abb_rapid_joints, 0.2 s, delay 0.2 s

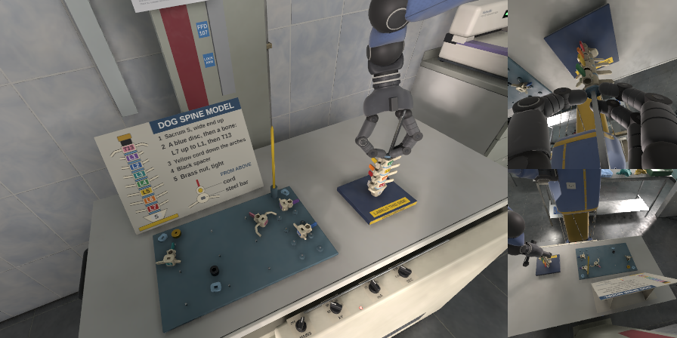R joints 130 45 -137 113 -74 43 -93, 584 -330 169, -43 9 -90, -48 -87 14, 10, tips 0 -20 159, 15 19 161, -15 7 159. Torso joints 654. Base. Camera 264 183 616, 69 -27 -67, -44 -89 -9
MoveAbsJ [129.5,44.6,-137.0,113.3,-74.0,42.7,-93.1], vmax, fine, tool0;
g_MoveTo 10.4;
Set_thumb [0.0,-19.9,158.9];
Set_index [15.2,19.1,160.6];
Set_middle [-15.2,6.9,159.1];
Set_torso [653.8];
Set_base [0.0,0.0,0.0];

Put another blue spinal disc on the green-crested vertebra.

MoveAbsJ [129.5,44.7,-137.0,113.5,-73.9,42.7,-93.0], vmax, fine, tool0;
g_MoveTo 17.3;
Set_thumb [0.0,-23.9,158.5];
Set_index [15.2,23.0,160.6];
Set_middle [-15.2,11.0,159.1];
